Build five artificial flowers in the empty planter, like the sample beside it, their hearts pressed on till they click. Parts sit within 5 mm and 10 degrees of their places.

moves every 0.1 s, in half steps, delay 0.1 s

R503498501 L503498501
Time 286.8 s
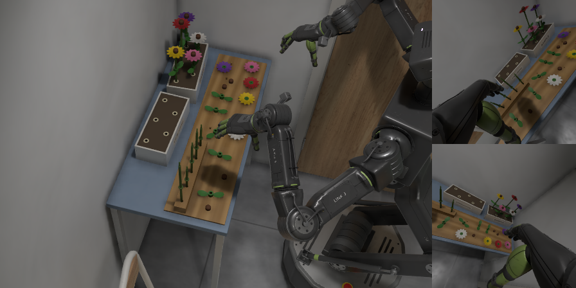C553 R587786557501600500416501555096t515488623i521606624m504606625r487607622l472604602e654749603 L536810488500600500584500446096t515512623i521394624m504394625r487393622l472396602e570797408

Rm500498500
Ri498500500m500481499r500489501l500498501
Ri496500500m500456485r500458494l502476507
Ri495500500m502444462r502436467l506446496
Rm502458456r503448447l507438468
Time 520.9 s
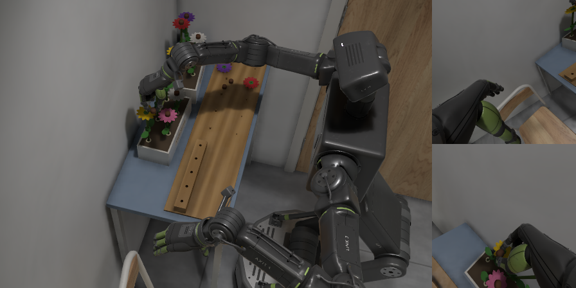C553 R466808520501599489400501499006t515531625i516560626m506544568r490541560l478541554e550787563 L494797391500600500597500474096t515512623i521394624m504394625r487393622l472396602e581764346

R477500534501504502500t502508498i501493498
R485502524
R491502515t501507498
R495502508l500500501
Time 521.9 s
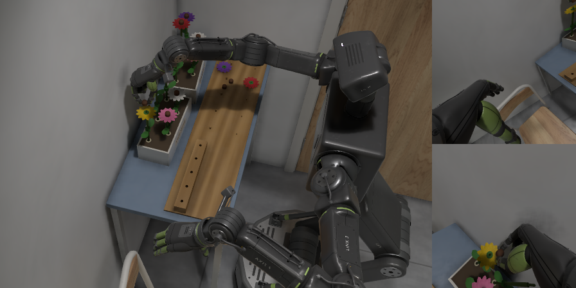C553 R461808526500599490400500501006t515531625i516560626m506544568r490541560l478541555e550786562 L494797391500600500597500474096t515512623i521394624m504394625r487393622l472396602e581764346

hold
R503498501e496516486
Re496534474
Re493538467
Re494536464
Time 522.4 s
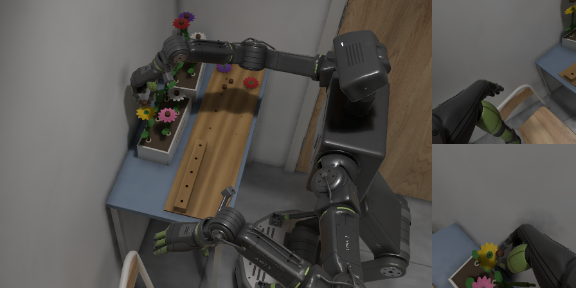C553 R461808526500599490400500501006t515531625i516560626m506544568r490541560l478541555e549790560 L494797391500600500597500474096t515512623i521394624m504394625r487393622l472396602e581764346

Re495534463
Re494528461
R503496501500500500500e494522461
Re496516467
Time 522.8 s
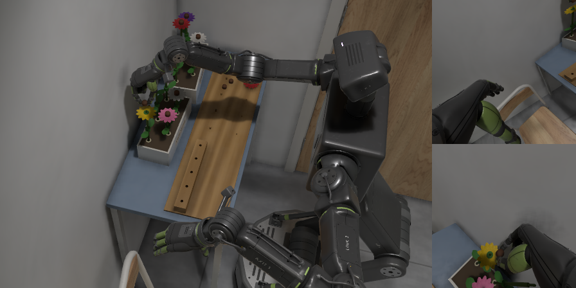C553 R461808526500599490400500501006t515531625i516560626m506544568r490541560l478541555e548797552 L494797391500600500597500474096t515512623i521394624m504394625r487393622l472396602e582764346

hold
R503498501
hold
hold
R508504490499500503500
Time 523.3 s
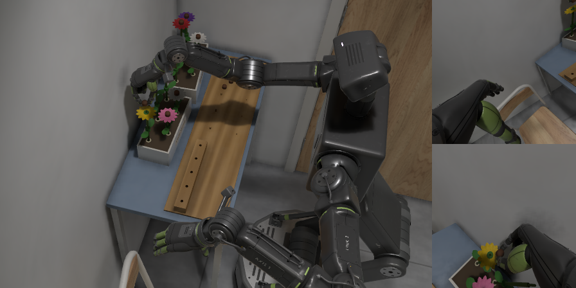C553 R461808526500599490400500501006t515531625i516560626m506544568r490541560l478541555e548799548 L494797391500600500597500474096t515512623i521394624m504394625r487393622l472396602e581764346

R511512481
R510516482499500503500
R506514491
R503512498
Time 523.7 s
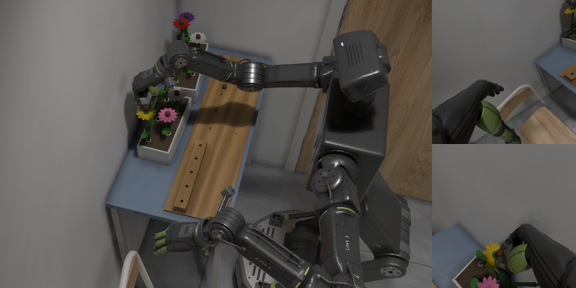C553 R462811523499599490400499501006t515531625i516560626m506544568r490541560l478541555e549802548 L494797391500600500597500474096t515512623i521394624m504394625r487393622l472396602e581764346

R503506501
R504502502
R504500502
hold
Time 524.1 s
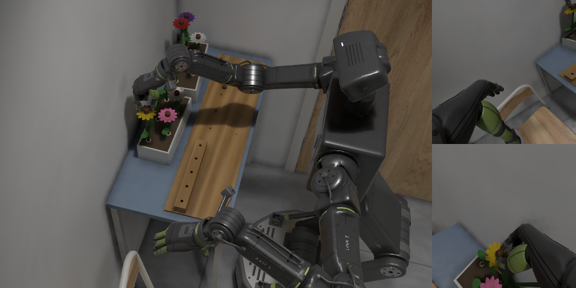C553 R462813522498599490400498501006t515531625i516560626m506544568r490541560l478541555e549804548 L494797391500600500597500474096t515512623i521394624m504394625r487393622l472396602e581764346

hold
R501500502t500509498i501491498
hold
R503500501t500503499i500497499
Rt500499500i500501500
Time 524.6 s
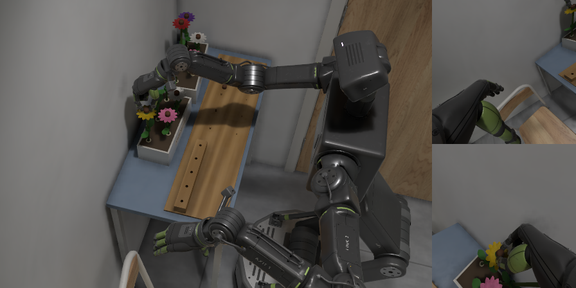C553 R462813522498599490400498501006t515531625i515560626m506544568r490541560l478541555e549804548 L494797391500600500597500474096t515512623i521394624m504394625r487393622l472396602e581764346

Rt501496500i500503500
Rt501495500i500505500
Rt501494500i500508499m500500502r500500502l500500502
Rt500498499i500505499m500499504l501499503
